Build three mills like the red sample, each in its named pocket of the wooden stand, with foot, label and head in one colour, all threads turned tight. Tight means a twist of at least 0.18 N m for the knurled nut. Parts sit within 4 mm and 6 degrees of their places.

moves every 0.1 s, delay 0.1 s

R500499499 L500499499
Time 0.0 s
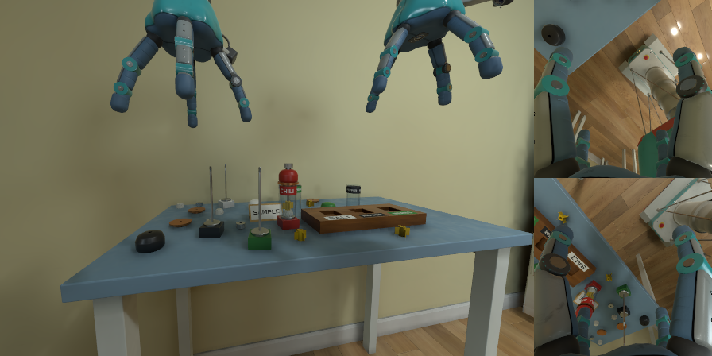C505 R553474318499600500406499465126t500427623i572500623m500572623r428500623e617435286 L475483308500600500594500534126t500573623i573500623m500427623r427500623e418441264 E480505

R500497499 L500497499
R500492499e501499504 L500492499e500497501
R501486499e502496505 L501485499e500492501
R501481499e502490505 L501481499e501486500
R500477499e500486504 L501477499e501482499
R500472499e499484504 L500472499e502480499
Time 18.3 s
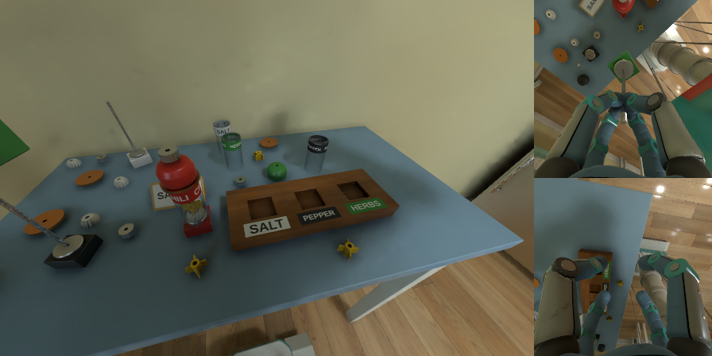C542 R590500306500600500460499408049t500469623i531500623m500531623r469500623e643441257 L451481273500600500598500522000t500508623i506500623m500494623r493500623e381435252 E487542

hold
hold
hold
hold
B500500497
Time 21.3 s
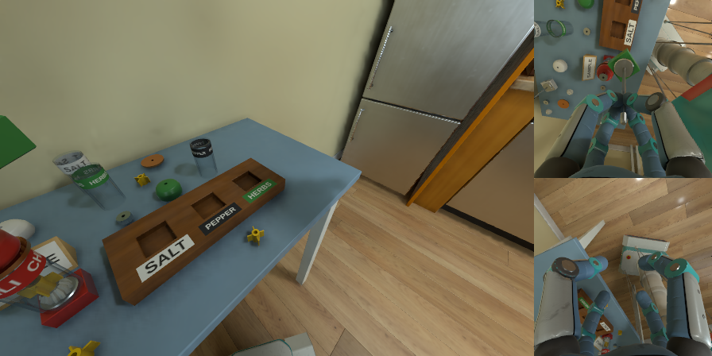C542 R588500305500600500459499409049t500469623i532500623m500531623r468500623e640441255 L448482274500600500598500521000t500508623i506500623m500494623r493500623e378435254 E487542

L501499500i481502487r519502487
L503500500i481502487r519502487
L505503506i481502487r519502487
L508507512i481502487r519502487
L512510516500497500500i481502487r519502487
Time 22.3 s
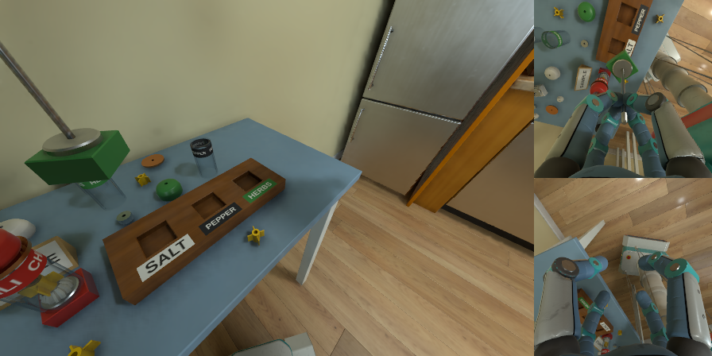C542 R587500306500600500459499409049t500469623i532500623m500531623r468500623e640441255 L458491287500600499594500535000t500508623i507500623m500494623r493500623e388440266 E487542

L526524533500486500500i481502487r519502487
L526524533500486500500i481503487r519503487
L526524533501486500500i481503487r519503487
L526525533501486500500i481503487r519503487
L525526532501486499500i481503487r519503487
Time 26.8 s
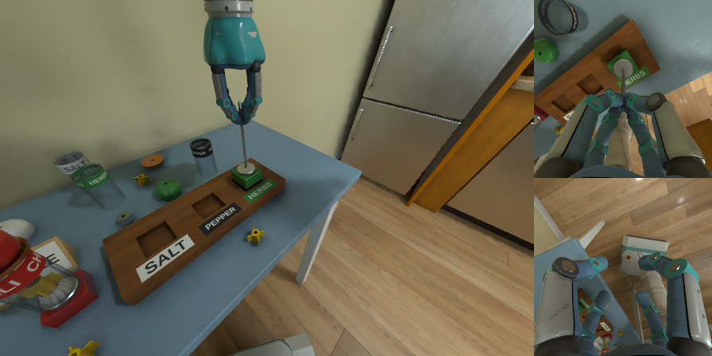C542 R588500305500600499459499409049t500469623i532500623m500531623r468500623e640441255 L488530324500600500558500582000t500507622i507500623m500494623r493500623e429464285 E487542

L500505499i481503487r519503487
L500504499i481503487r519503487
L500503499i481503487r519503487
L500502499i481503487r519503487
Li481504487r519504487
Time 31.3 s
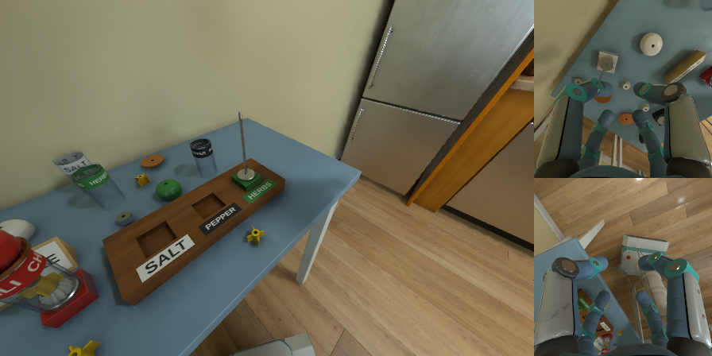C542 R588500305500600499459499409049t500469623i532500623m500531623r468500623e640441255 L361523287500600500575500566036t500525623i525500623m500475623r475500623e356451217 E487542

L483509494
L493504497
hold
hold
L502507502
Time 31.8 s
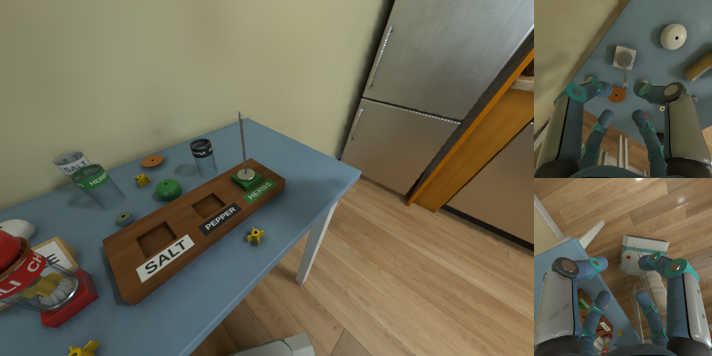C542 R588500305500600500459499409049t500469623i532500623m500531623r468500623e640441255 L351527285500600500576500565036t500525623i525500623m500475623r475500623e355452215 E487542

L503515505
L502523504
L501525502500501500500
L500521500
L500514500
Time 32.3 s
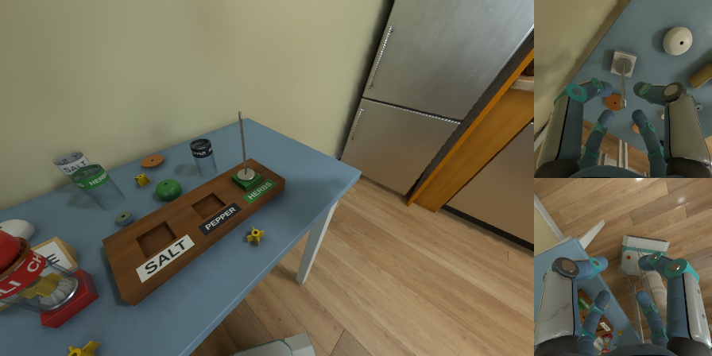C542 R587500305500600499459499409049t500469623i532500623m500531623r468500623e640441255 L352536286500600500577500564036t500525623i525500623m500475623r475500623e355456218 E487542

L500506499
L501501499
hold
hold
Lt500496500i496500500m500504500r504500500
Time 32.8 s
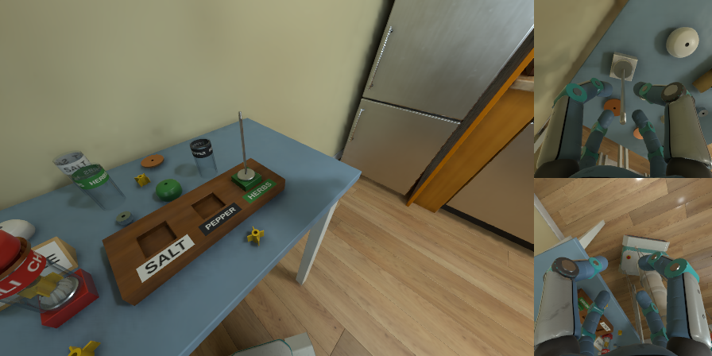C542 R588500305500600500459499409049t500469623i532500623m500531623r468500623e640441255 L352540286500600500577500564036t500525623i525500623m500475623r475500623e355458219 E487542

Lt500495500r505500500
Lt500495500i496500500m500504500
Lt500495500i495500500m500505500r505500500
Lt500495500i495500500m500505500r505500500
Lt500495500i495500500m500505500r505500500
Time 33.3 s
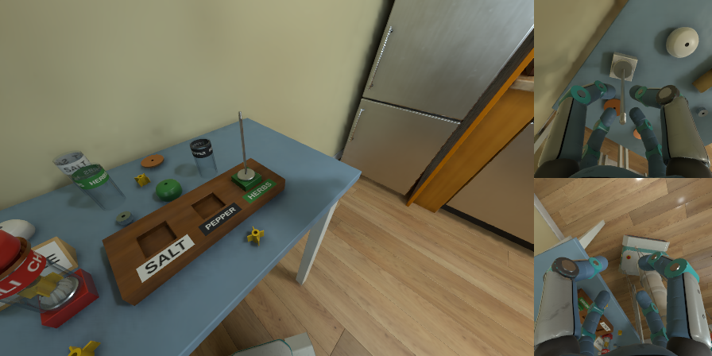C542 R588500305500600500459499409049t500469623i532500623m500531623r468500623e640441255 L352540286500600500577500564025t500518623i520500623m500480623r481500623e355458219 E487542

Lt500495500i495500500m500505500r505500500
Lt500495500i495500500m500505500r505500500
Lt500495500i495500500m500505500r505500500
Lt500495500i495500500m500505500r505500500
Lt500495500i495500500m500505500r505500500
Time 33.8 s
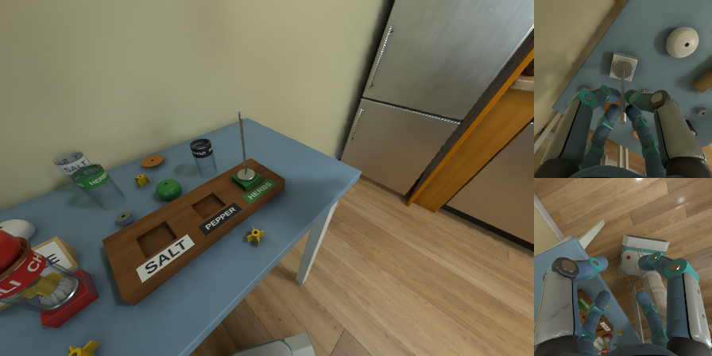C542 R588500305500600500459499409049t500469623i532500623m500531623r468500623e640441255 L352540286500600500577500564010t500511623i513500623m500487623r487500623e355458219 E487542

Lt500495500i495500500m500505500r506500500
Lt500495500i494500500m500506500r506500500
L500498500t500500499i494500500m500504500r506500500
L500496500t500498499i496500499m500503499r503500499
L500493500t500493496i491500495m500510494r511500494
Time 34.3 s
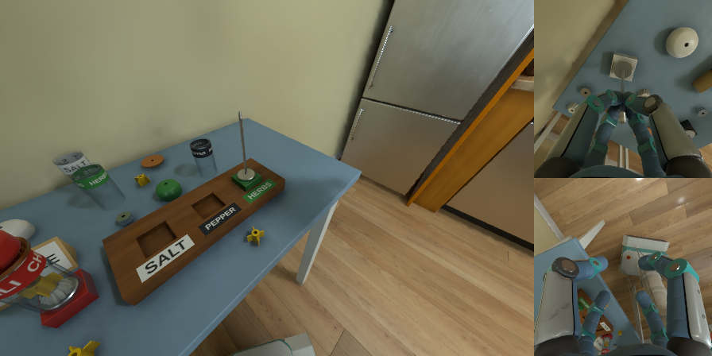C542 R588500305500600500459499409049t500469623i532500623m500531623r468500623e640441255 L352540286500600500577500564003t500508624i508500625m500491625r492500625e355458219 E487542

L504486501t500487493i484500489m500517489r518500488e501492499
L509480502t500485491i480500485m500521485r522500484
L515475504500502500500r521500485
L521473507500505500500t500487492i481500487m500521486
L530472510500506500500r520500486
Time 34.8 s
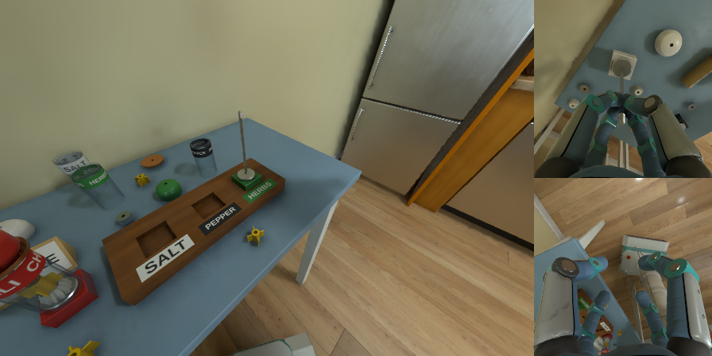C542 R588500305500600499459499409049t500469623i532500623m500531623r468500623e640441255 L356532288500600500578500563000t500505623i507500623m500492624r494500623e356454219 E487542

L538473513500506500500
L544477514500506500500
L548481515500506500500
L551484514500506500500e507497525
L553486512500506500500e509495527
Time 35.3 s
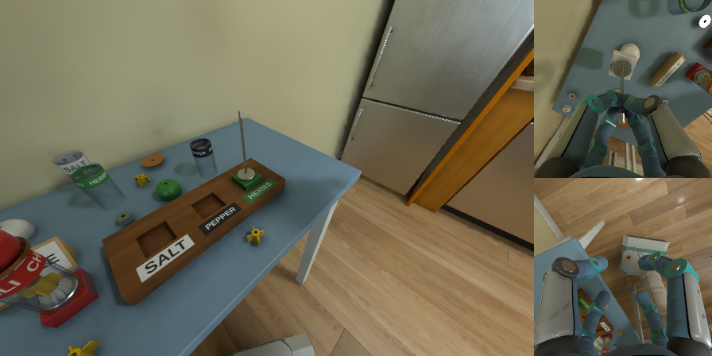C542 R587500305500600500459499409049t500469623i532500623m500531623r468500623e640441255 L379519295500600500585500553000t500505623i506500623m500492624r494500623e357451225 E487542

L554487509500506499500
L554487506500506499500
L553487503500506499500
L554488499500506500500
L554489496500506500500
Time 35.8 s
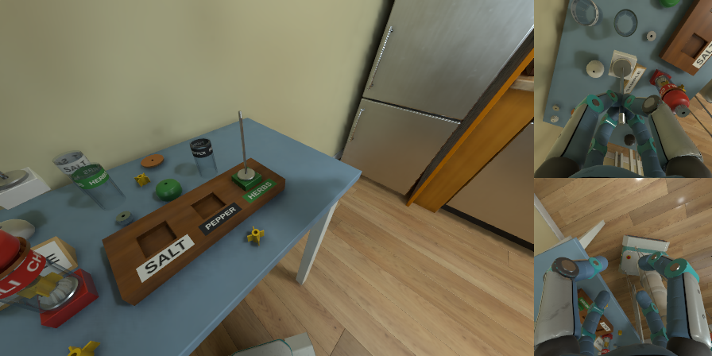C542 R588500305500600500459499409049t500469623i532500623m500531623r468500623e640441255 L408513298500600500590500543000t500505623i506500623m500492624r494500623e363450240 E487542

L554489493500506500500e518494528
L553493490500506499500e521493528
L552498489500507499500
L548506489500506500500
L542513489501506500500
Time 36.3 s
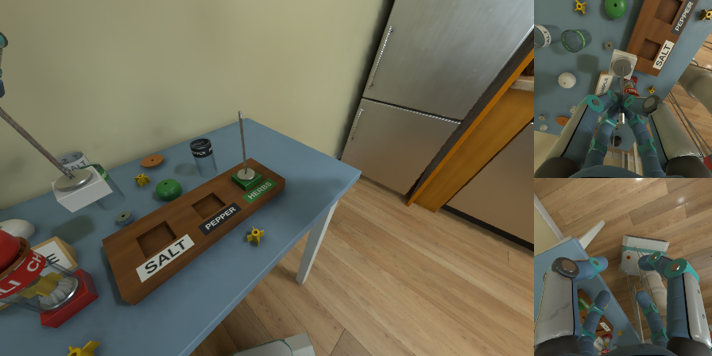C542 R588500305500600499459499409049t500469623i532500623m500531623r468500623e640441255 L437510294500600500595500532000t500505623i506500623m500492624r494500623e373448255 E487542

L534519491500506499500
L526521492500506499500
L518521495500504500500t500489493i482499488r520499486
L511519496500502500500i482499488r520499486
L505514498i482499488r520499486
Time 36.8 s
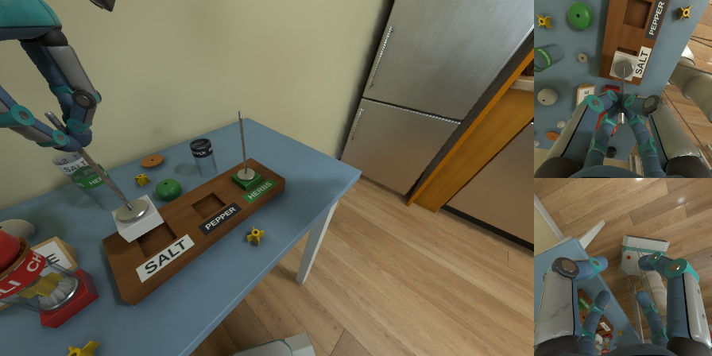C542 R588500305500600500459499409049t500469623i532500623m500531623r468500623e640441255 L452522290500600500597500523000t500505623i507500623m500492624r494500623e383453267 E487542

L502509499i482499488r520499486
Li482499488m500522485r520499486
Li482498488r520498486
Li482498488r520498486
Li482498488r520498486
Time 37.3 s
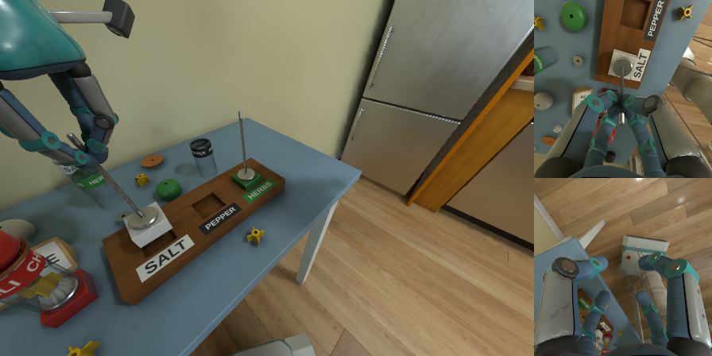C542 R588500305500600500459499409049t500469623i532500623m500531623r468500623e640441255 L453525289500600500597500523000t500505623i507500623m500492624r494500623e385457268 E487542

Li482498488r520498486
L500500499i482498488r520498486
L500501498i482498488r520498486
L499503497500498500500i482498488r520498486
L499505498500497500500i482498488r520498486
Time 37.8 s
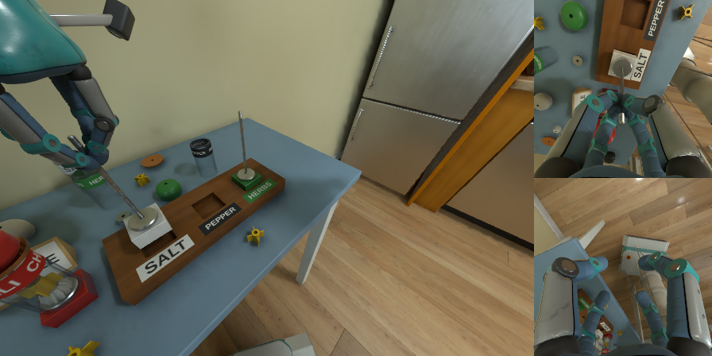C542 R588500305500600499459499409049t500469623i532500623m500531623r468500623e640441255 L453526289500600500597500523000t500505623i507500623m500492624r494500623e384457268 E487542

L500506498500497500500i482498488r520498486
L500507498i482498488r520498486
L500508498i482498488r520498486
L500509498i482498488r520498486
L500507499i482498488r520498486
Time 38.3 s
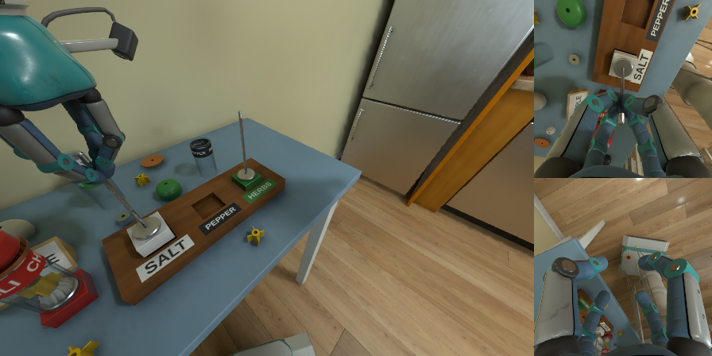C542 R587500305500600499459499409049t500469623i532500623m500531623r468500623e640441255 L452531288500600500597500526000t500505623i507500623m500492624r494500623e384460268 E487542

L500505500i482498488r520498486
L500503500i482498488r520498486
L500502499i482497488r520498486
Li482497488r520497486
Li482497488r520497486
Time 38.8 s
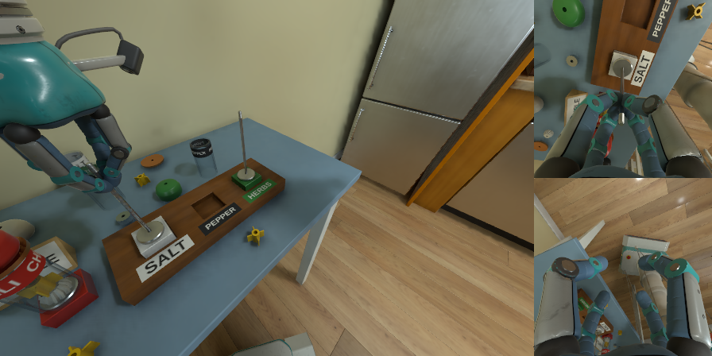C542 R588500305500600499459499409049t500469623i532500623m500531623r468500623e640441255 L452533288500600500596500526000t500505623i507500623m500492624r494500623e385462268 E487542

Li482497488r520497486
Li482497488r520497486
L500499500t500492495i486498491m500517489r516498490
Lt500497499i495499498m500506497r506499497
L500499499500501500500t500501500i501500500m500499500r499500500
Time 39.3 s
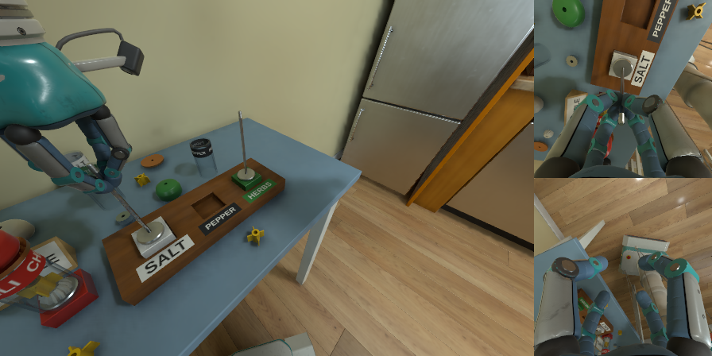C542 R588500305500600499459499409049t500469623i532500623m500531623r468500623e640441255 L452534289500600500596500526000t500505623i507500623m500492624r494500623e385462268 E487542

Lt500502500i502500500m500498500r498500500
L500499499500500500500t500503499i503500499m500497499r497500499
Lt500504499i504500499m500496499r496500499
L500497499t500512500i512500500m500489500r488500500
L500490499t500520500i519500500m500482500r481500500
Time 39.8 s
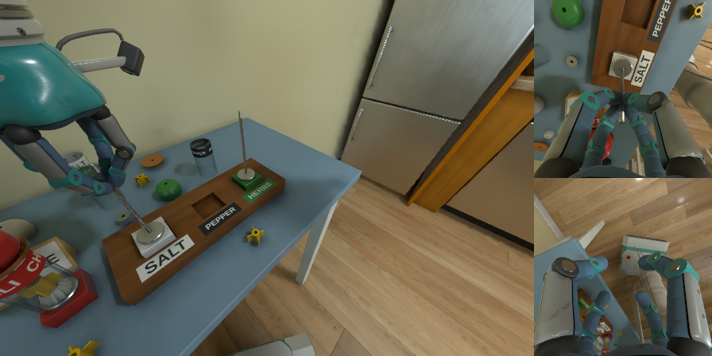C542 R588500305500600499459499409049t500469623i532500623m500531623r468500623e640441255 L452534288500600500597500526009t500510622i511500623m500488623r490500623e384462268 E487542

L500481500500498500500i516500500m500485500
L499468499500496500500t500511500
L496458498500494500500e495472492
L484460495500492500500
L470470491500491500500
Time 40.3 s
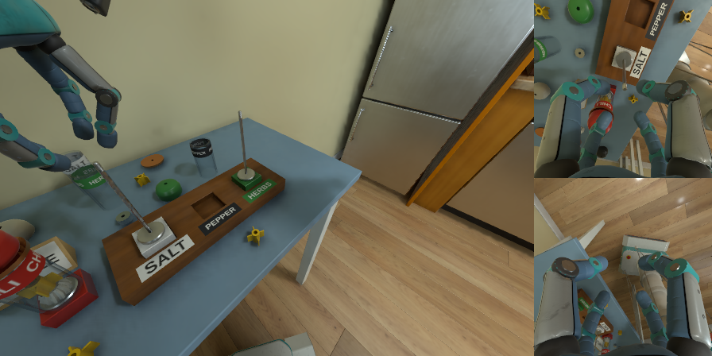C542 R588500305500600499459499409049t500469623i532500623m500531623r468500623e640441255 L451519288500600500595500532044t500529623i528500623m500472623r472500623e383454266 E487542

L457486488500491500500
L450500486500491501500
L449511485500491501500
L450516486500491500500
L450519486500491500500
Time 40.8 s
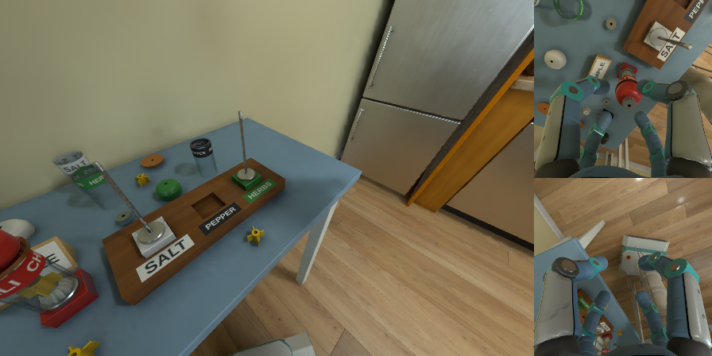C542 R588500305500600499459499409049t500469623i532500623m500531623r468500623e640441255 L427517282500600500588500548044t500529623i528500623m500471623r472500623e367450247 E487542

L451521486500491500500e482502457
L452523486500491501500
L453524487500491501500
L453525487500491500500
L453525487500491500500
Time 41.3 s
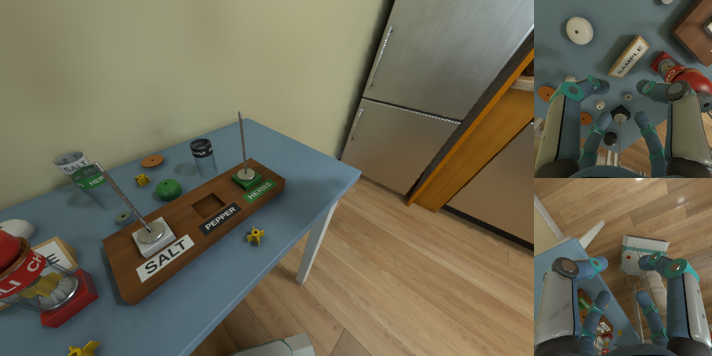C542 R588500305500600499459499409049t500469623i532500623m500531623r468500623e640441255 L400530275500600500578500562044t500529623i528500623m500471623r472500623e357452224 E487542

L454526487500491500500
L455528488500491501500
L456530488500491501500
L458531489500491500500
L463533490500491500500
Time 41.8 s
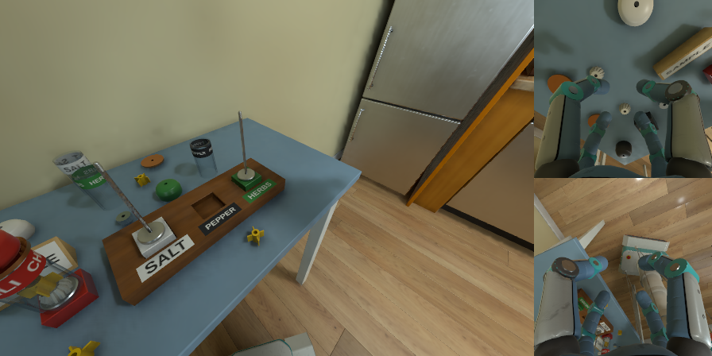C542 R588500305500600499459499409049t500469623i532500623m500531623r468500623e640441255 L378544270500600500568500574044t500529623i528500623m500471623r472500623e355454211 E487542

L470534491500492500500
L481529494500494500500e499510506
L490521497500496501500e500507509
L497510500e500504506
hold
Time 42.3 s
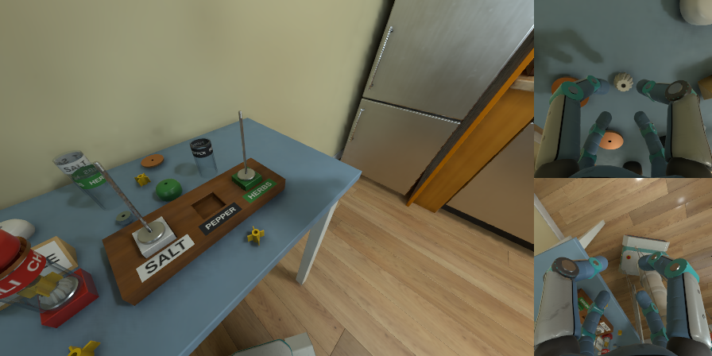C542 R588500305500600500459499409049t500469623i532500623m500531623r468500623e640441255 L364560266500600500558500582044t500529623i528500623m500471623r472500623e354459212 E487542

hold
hold
hold
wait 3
L500499500
hold
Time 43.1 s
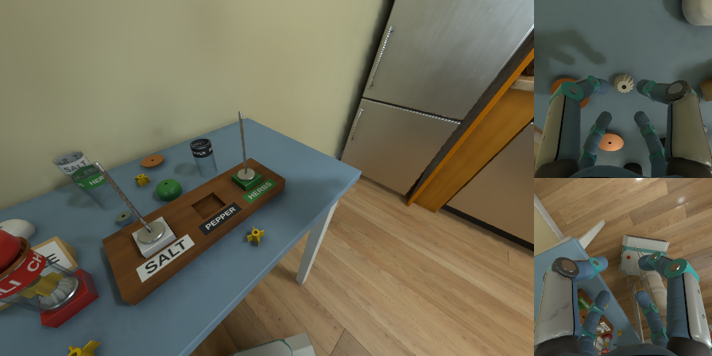C542 R588500305500600500459499409049t500469623i532500623m500531623r468500623e640441255 L364561266500600500557501582044t500529623i528500623m500471623r472500623e354460213 E487542

hold
L501506500
L501515499
L501522499
L500523499
L500519499
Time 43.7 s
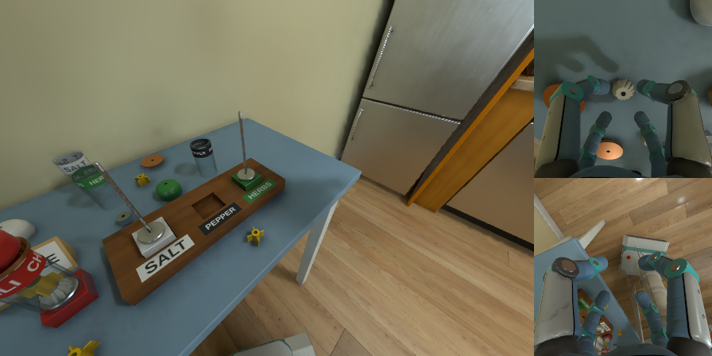C542 R588500305500600500459499409049t500469623i532500623m500531623r468500623e640441255 L364566267500600500557501582044t500529623i528500623m500471623r472500623e354463215 E487542

L500512499
L500505499
hold
L500499500
hold
Lt500496500i497500500m500504500r504500500
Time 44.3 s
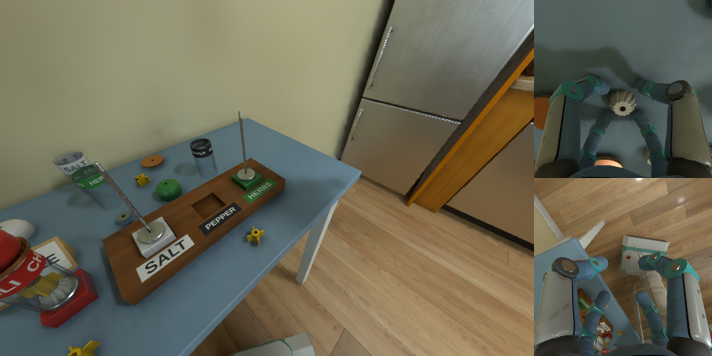C542 R588500305500600500459499409049t500469623i532500623m500531623r468500623e640441255 L364574266500600500557501582044t500529623i528500623m500471623r472500623e354467217 E487542

L500500500t500489500i489500500m500512500r512500500
L500501500t500489500i489500500
Lt500488500i488500500m500512500r512500500
Lt500498500i497500499m500504499r503500499
Lt500496497i494500496m500508496r507500496
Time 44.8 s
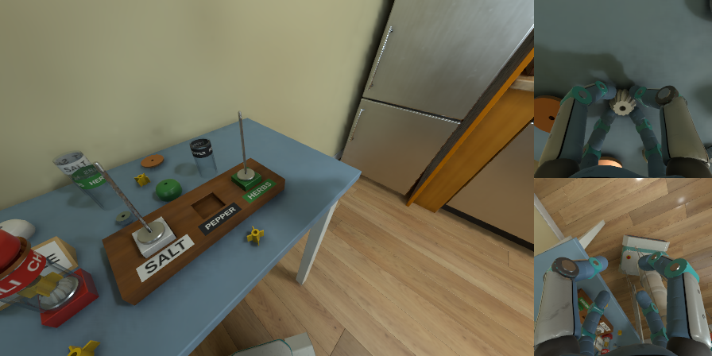C542 R588500305500600500459499409049t500469623i532500623m500531623r468500623e639441255 L364573267500600500557500582025t500519624i519500624m500480624r481500624e354467218 E487542

Lt500493495i489500493m500513493r512500493
Lt500492496i488500494
hold
Li490500496r511500495
L500499499t500493497
L500492499
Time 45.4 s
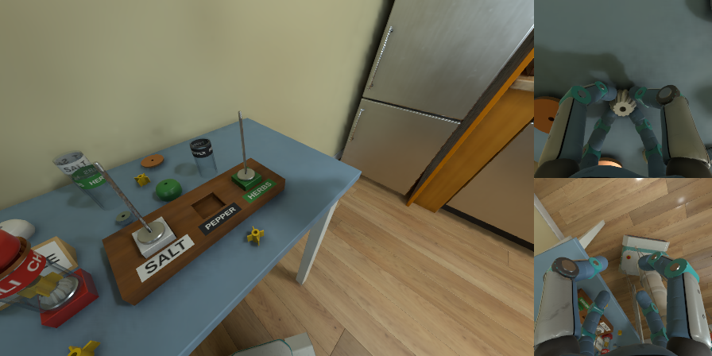C542 R588500305500600500459499409049t500469623i532500623m500531623r468500623e639441255 L364574267500600500557500582023t500518622i519500622m500482623r482500622e354467218 E487542

L501483499
L505470501
L511460503
L520456505
L528456507
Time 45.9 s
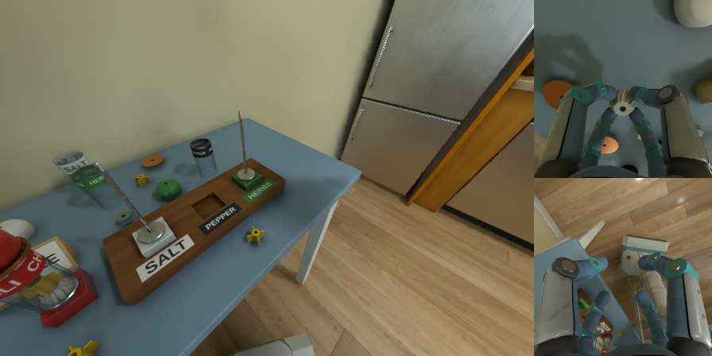C542 R588500305500600500459499409049t500469623i532500623m500531623r468500623e640441255 L367560267499600500557500582024t500518622i519500622m500482623r482500622e354461214 E487542

L534459509
L537462510
L540466511500500499500
L542468512e503494518
L544470512e505494525
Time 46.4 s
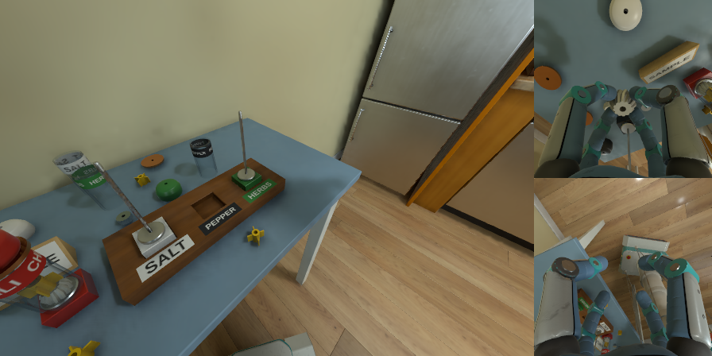C542 R587500305500600500459499409049t500469623i532500623m500531623r468500623e640441255 L387540272500600500557500582024t500518622i519500622m500482623r482500622e355454214 E487542

L545472512
L545474512
L545474512
L546475512
L547476513
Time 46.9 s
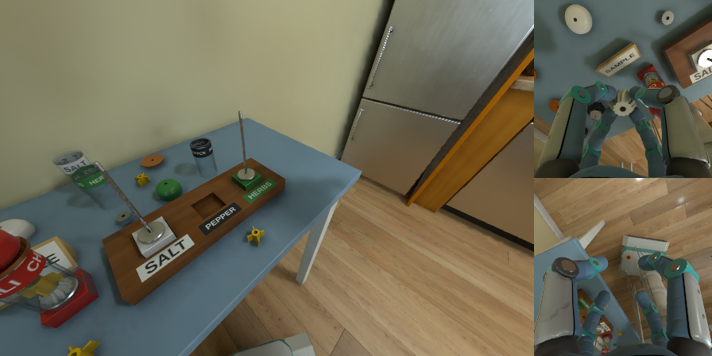C542 R588500305500600500459499409049t500469623i532500623m500531623r468500623e640441255 L409527278500600500557500582024t500518622i519500622m500482623r482500622e359452230 E487542

L548477513e520494542
L548478513e524492542
L548480513e529492542
L548483513
L547490513
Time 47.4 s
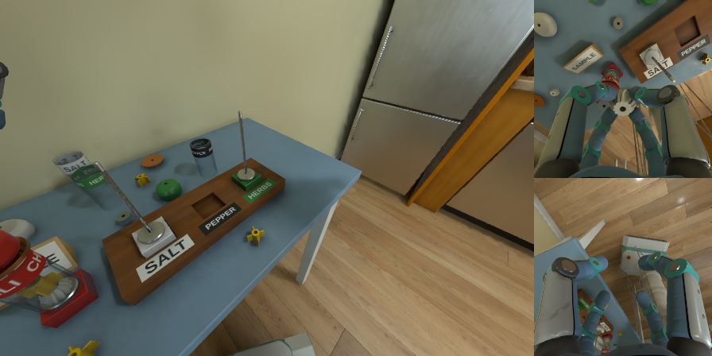C542 R588500305500600500459500409049t500469623i532500623m500531623r468500623e640441255 L434515285500600500557501582024t500518622i519500622m500482623r482500622e371449252 E487542

L542498511
L528506507
L514511503
L504508500
hold
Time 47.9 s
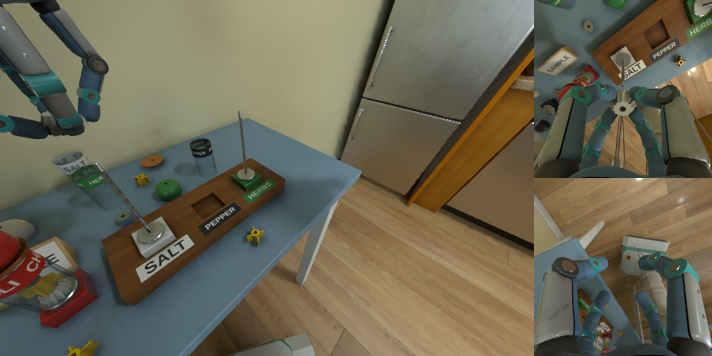C542 R588500305500600500459499409049t500469623i532500623m500531623r468500623e639441255 L452516290500600499557501582024t500518622i519500622m500482623r482500622e384451267 E487542

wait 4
L500499499
hold
hold
L500507498
L500515498
